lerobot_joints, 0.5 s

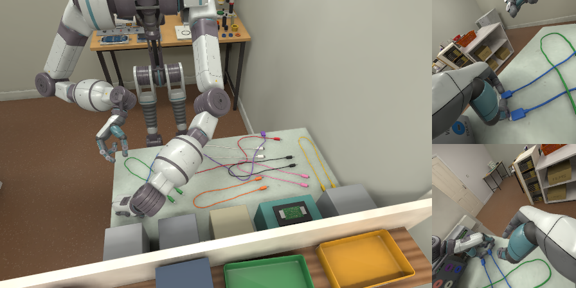R joints 10 41 -39 138 -31 -86 153, 507 -194 137, 82 32 -47, 26 -95 -18, 16, tips 21 32 153, 23 83 155, 8 54 93. L joints 68 2 -62 52 84 -77 -78, 698 -168 -2, -3 1 -100, 41 91 -1, 4, tips 24 -39 133, 27 -74 135, 8 -54 93. Torso joints 536. Base. Camera 1180 28 943, -63 17 -76, 21 98 4
{"right_j1.pos": 9.5, "right_j2.pos": 40.9, "right_j3.pos": -39.5, "right_j4.pos": 137.7, "right_j5.pos": -31.0, "right_j6.pos": -86.0, "right_j7.pos": 152.9, "right_grip.pos": 13, "right_thumb_x.pos": 21.2, "right_thumb_y.pos": 32.3, "right_thumb_z.pos": 152.7, "right_index_x.pos": 23.0, "right_index_y.pos": 83.0, "right_index_z.pos": 154.7, "right_middle_x.pos": 8.4, "right_middle_y.pos": 54.4, "right_middle_z.pos": 93.0, "left_j1.pos": 68.1, "left_j2.pos": 2.4, "left_j3.pos": -61.9, "left_j4.pos": 51.7, "left_j5.pos": 83.6, "left_j6.pos": -76.9, "left_j7.pos": -78.0, "left_grip.pos": 4, "left_thumb_x.pos": 23.6, "left_thumb_y.pos": -39.1, "left_thumb_z.pos": 133.1, "left_index_x.pos": 26.7, "left_index_y.pos": -73.9, "left_index_z.pos": 134.8, "left_middle_x.pos": 8.0, "left_middle_y.pos": -54.1, "left_middle_z.pos": 92.7, "t1.pos": 536.0, "forward.pos": 0.0, "left.pos": 0.0, "turn_left.pos": 0.0}

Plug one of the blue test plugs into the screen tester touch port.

{"right_j1.pos": 9.6, "right_j2.pos": 40.9, "right_j3.pos": -39.4, "right_j4.pos": 137.7, "right_j5.pos": -31.0, "right_j6.pos": -86.1, "right_j7.pos": 152.8, "right_grip.pos": 14, "right_thumb_x.pos": 21.1, "right_thumb_y.pos": 32.5, "right_thumb_z.pos": 152.7, "right_index_x.pos": 22.1, "right_index_y.pos": 83.3, "right_index_z.pos": 154.8, "right_middle_x.pos": 8.3, "right_middle_y.pos": 54.4, "right_middle_z.pos": 93.0, "left_j1.pos": 68.0, "left_j2.pos": 2.5, "left_j3.pos": -61.9, "left_j4.pos": 51.5, "left_j5.pos": 83.4, "left_j6.pos": -76.8, "left_j7.pos": -78.2, "left_grip.pos": 0, "left_thumb_x.pos": 25.0, "left_thumb_y.pos": -44.9, "left_thumb_z.pos": 130.9, "left_index_x.pos": 27.8, "left_index_y.pos": -69.0, "left_index_z.pos": 132.6, "left_middle_x.pos": 8.2, "left_middle_y.pos": -54.0, "left_middle_z.pos": 87.5, "t1.pos": 535.7, "forward.pos": -0.1, "left.pos": 0.1, "turn_left.pos": 0.0}
